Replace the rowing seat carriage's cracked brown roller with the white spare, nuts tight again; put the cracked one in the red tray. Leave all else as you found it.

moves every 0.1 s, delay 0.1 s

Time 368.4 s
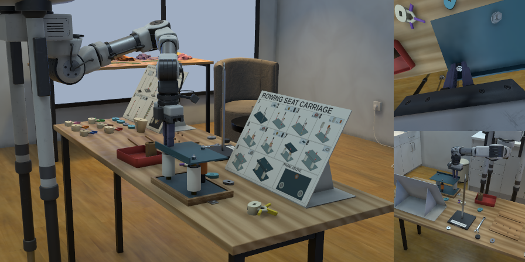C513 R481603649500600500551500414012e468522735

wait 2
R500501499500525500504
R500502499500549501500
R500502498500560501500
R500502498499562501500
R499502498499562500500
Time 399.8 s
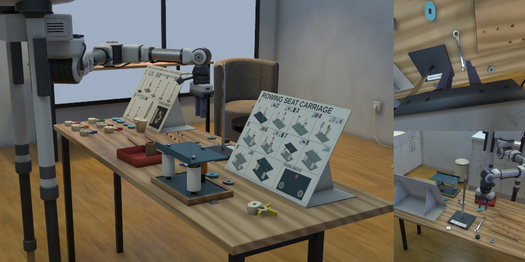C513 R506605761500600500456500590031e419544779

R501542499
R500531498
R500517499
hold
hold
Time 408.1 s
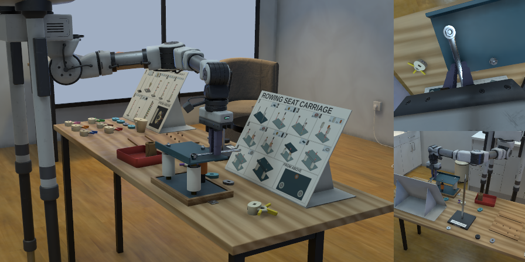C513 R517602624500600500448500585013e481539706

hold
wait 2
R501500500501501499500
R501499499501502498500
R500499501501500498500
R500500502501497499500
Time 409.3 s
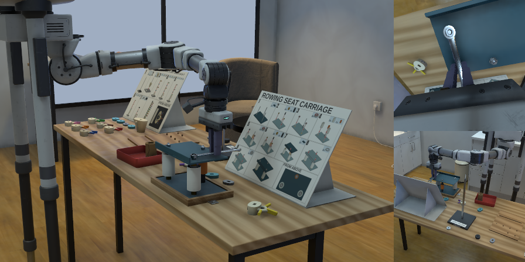C513 R517602624501600501448500585013e481538706

R501500500500501500500
hold
hold
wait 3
R501501500500501500500
R501502499501502500500
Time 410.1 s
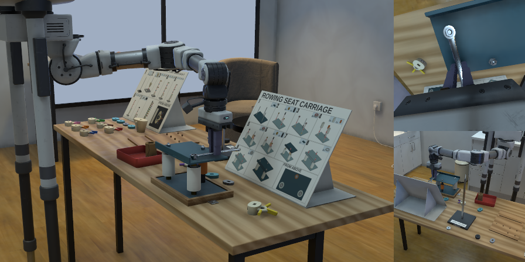C513 R516602624501600501447500585013e481538706

R502502497501506500500
R504501495500511499500
R504501493500514500500
R504501492500515500500
R504501491500516500500
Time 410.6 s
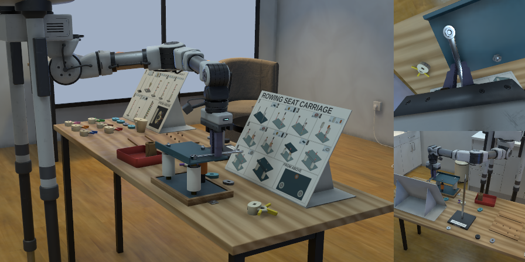C513 R518603622501600501458500591013e482539704

R504500490500516499500
R503500490500517499500
R503500489499517500500
R502501490499515500500
R502501492499512499500
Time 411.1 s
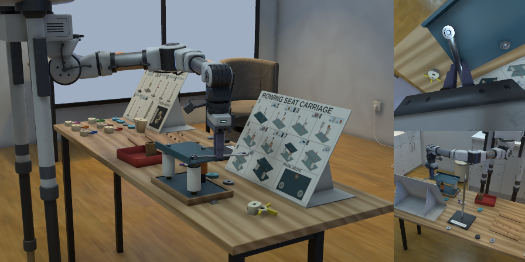C513 R519603618501600501484499599013e482540699

R501501494499507499500
hold
hold
R501501496500504500500
R501501495499506500500
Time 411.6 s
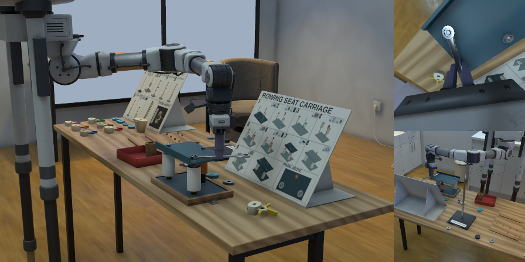C513 R519603616501600501493499600013e482540698

hold
hold
R501501495499503499500
hold
hold
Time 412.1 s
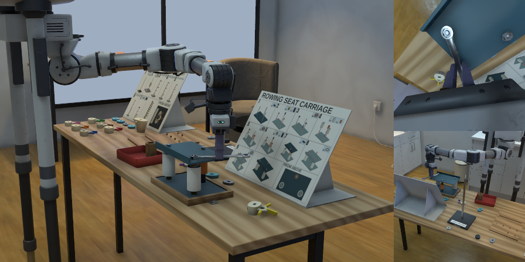C513 R519603616501600502496498600014e482540697

hold
R500501500498494499500
R499501505498486499500
R499501505499489500500
R499500503500495500500
hold
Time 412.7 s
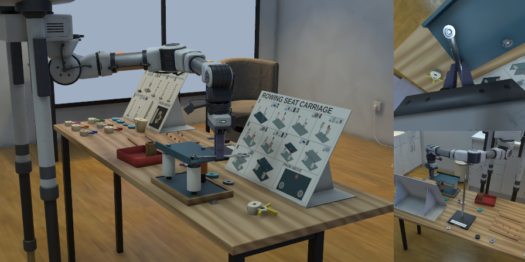C513 R519603617502600500483500599013e482540700

hold
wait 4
R500499500
R500497500
R500496500
R500495500
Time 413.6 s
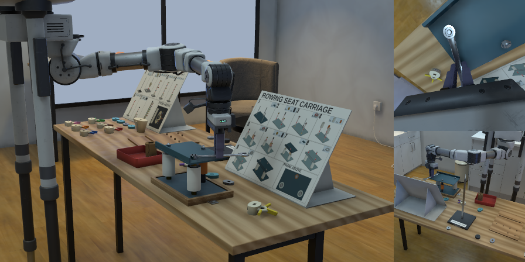C513 R519602618502600500483500598013e482540700

R500494500
hold
hold
hold
R501492505500499501500
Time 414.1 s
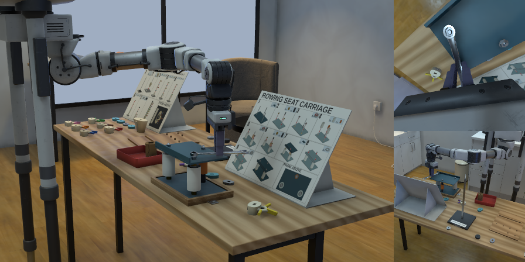C513 R519601618502600500483500598013e482539700

R502486511500497502500
R504488525500493501500
R506495538500490500500
R507499545500488499500
R507500545500487499500e491501538
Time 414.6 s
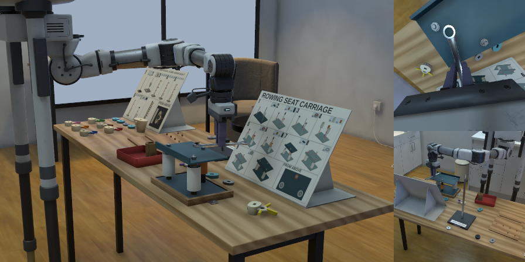C513 R521597632501600500470500595013e480536712

R507500544500488500500
R506501541501489500500
R504505529501492500500
R502508516500495500500
R501506506500498500500
